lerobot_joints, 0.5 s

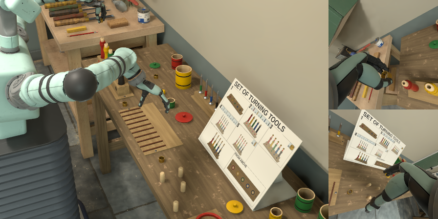R joints 133 88 -120 126 -134 92 -106, 462 -323 266, 0 0 -100, 78 -63 0, 81, tips 13 -10 103, 18 89 104, 3 90 105. L joints 55 93 -35 104 97 -103 102, 505 470 269, 0 0 -100, -74 -67 0, 15, tips 14 -25 104, 20 -52 105, 5 -53 105. Torso joints 236. Base. Camera 0 -1483 1146, 32 75 -58, 92 -40 0
{"right_j1.pos": 133.1, "right_j2.pos": 88.5, "right_j3.pos": -120.2, "right_j4.pos": 126.2, "right_j5.pos": -133.9, "right_j6.pos": 92.1, "right_j7.pos": -106.3, "right_grip.pos": 100, "right_thumb_x.pos": 12.6, "right_thumb_y.pos": -10.4, "right_thumb_z.pos": 103.3, "right_index_x.pos": 17.8, "right_index_y.pos": 89.0, "right_index_z.pos": 104.3, "right_middle_x.pos": 3.4, "right_middle_y.pos": 89.6, "right_middle_z.pos": 105.3, "left_j1.pos": 55.5, "left_j2.pos": 93.0, "left_j3.pos": -34.5, "left_j4.pos": 104.1, "left_j5.pos": 97.1, "left_j6.pos": -103.2, "left_j7.pos": 101.6, "left_grip.pos": 19, "left_thumb_x.pos": 13.5, "left_thumb_y.pos": -24.8, "left_thumb_z.pos": 104.2, "left_index_x.pos": 20.2, "left_index_y.pos": -52.1, "left_index_z.pos": 104.7, "left_middle_x.pos": 4.9, "left_middle_y.pos": -53.3, "left_middle_z.pos": 104.8, "t1.pos": 235.9, "forward.pos": 0.0, "left.pos": 0.0, "turn_left.pos": 0.0}

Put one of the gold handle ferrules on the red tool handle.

{"right_j1.pos": 133.1, "right_j2.pos": 88.5, "right_j3.pos": -120.2, "right_j4.pos": 126.2, "right_j5.pos": -134.0, "right_j6.pos": 92.2, "right_j7.pos": -106.3, "right_grip.pos": 100, "right_thumb_x.pos": 12.6, "right_thumb_y.pos": -10.3, "right_thumb_z.pos": 103.3, "right_index_x.pos": 17.8, "right_index_y.pos": 89.0, "right_index_z.pos": 104.3, "right_middle_x.pos": 3.4, "right_middle_y.pos": 89.6, "right_middle_z.pos": 105.3, "left_j1.pos": 48.0, "left_j2.pos": 90.8, "left_j3.pos": -36.5, "left_j4.pos": 105.7, "left_j5.pos": 87.3, "left_j6.pos": -94.4, "left_j7.pos": 102.7, "left_grip.pos": 1, "left_thumb_x.pos": 14.7, "left_thumb_y.pos": -36.8, "left_thumb_z.pos": 100.4, "left_index_x.pos": 19.6, "left_index_y.pos": -47.8, "left_index_z.pos": 104.0, "left_middle_x.pos": 4.6, "left_middle_y.pos": -46.7, "left_middle_z.pos": 102.6, "t1.pos": 235.9, "forward.pos": 0.0, "left.pos": 0.0, "turn_left.pos": 0.0}
